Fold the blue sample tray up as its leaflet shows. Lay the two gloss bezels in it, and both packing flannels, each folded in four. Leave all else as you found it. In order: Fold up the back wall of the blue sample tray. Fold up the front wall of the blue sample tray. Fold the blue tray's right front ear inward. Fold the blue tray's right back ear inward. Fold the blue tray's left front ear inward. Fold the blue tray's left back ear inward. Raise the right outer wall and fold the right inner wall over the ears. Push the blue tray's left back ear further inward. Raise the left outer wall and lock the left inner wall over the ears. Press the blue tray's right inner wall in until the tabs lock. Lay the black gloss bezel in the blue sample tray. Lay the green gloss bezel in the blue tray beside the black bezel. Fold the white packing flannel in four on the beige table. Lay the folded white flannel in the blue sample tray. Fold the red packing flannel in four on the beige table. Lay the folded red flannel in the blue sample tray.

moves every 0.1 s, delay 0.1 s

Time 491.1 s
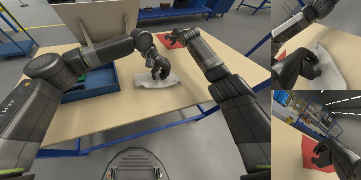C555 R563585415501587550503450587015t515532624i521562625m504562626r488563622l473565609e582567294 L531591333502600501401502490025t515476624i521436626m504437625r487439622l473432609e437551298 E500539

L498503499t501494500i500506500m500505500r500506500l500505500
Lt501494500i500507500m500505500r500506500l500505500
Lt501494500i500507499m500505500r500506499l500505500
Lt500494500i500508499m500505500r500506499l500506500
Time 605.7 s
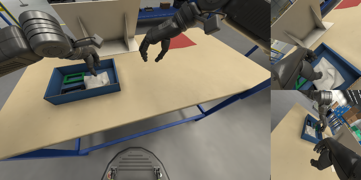C555 R516559329492599508401491507030t515524624i521570625m504570625r488571621l473572609e604536283 L453575330504600502505502400047t515484625i521422626m504422625r488422622l473422609e383543269 E500539

L498506499501515499500t500495500i500507500m500507500r500507500l500505500
L499506499501515498500l500505500
L499505499502515499500t500493500i500507500m500507500r500507500l500505500
L499505500502515499500i500506500l500505500
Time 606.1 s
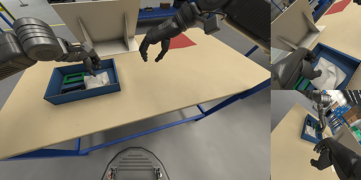C555 R516559329492599508401491507030t515524624i521570625m504570625r488571621l473572609e604536283 L452577330506600503484504401033t515478625i521430626m504430625r488429622l473428609e379546264 E500539

L499505500501515499500t500493500i500507500m500507500r500507500l500505500e493503491
L499506500501515498500t500495500i500506500l500505500
L499505499501515498500t500495500i500506500m500505500r500505500l500505500
L499506499501516499500t500495500i500506500m500505500r500505500l500505500
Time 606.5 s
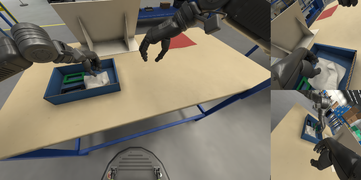C555 R516559329492599508401491507030t515524624i521570625m504570625r488571621l473572609e604535283 L452579330508600503465506407018t515470625i521438626m504437625r488437622l472434609e376547260 E500539

L499505499502516499500t500494500i500505500m500505500r500505500l500505500
L500505499502516499500i500502500m500502500r500504500l500505500
L500506499501515499500t500491497i500506498m500502499l500503500
L500506500501515499500t500498500i500501500m500502500
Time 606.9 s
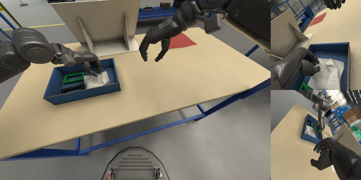C555 R516559329492599508401491507030t515524624i521570625m504570625r488571621l473572609e604535283 L452582330510599504446508416006t515464625i521444626m504442625r488443622l472441609e375550258 E500539

L500506499501515499500
L500504499501513499500
L501503499501509499500
L502504498501505499500
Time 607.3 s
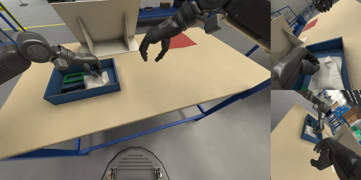C555 R516559329492599508401491507030t515524624i521570625m504570625r488571621l473572609e604535283 L452584330512599502431510428002t515462625i521445626m504444625r488444622l472442609e374552257 E500539

L503507497
L503508497
L504508497
L507504495
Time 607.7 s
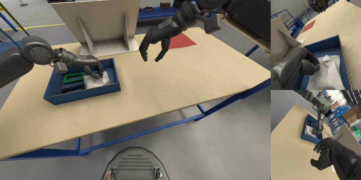C555 R516559329492599508401491507030t515524624i521570625m504570625r488571621l473572609e604535283 L452587330513599503428511431002t515462625i521445626m504444625r488444622l472442609e374553257 E500539

L510502492
L512499491
L512499491e503496504
L512497491500502500500
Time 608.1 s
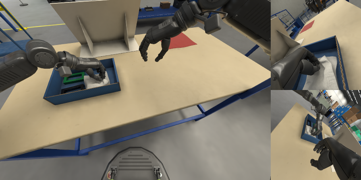C555 R516559329492599508401491507030t515524624i521570625m504570625r488571621l473572609e604535283 L455589327513599503428511431002t515462625i521445626m504444625r488444622l472442609e375554258 E500539

L512497491501504500500
L512496490501506499500
L512497490501506499500
L510497491501505499500
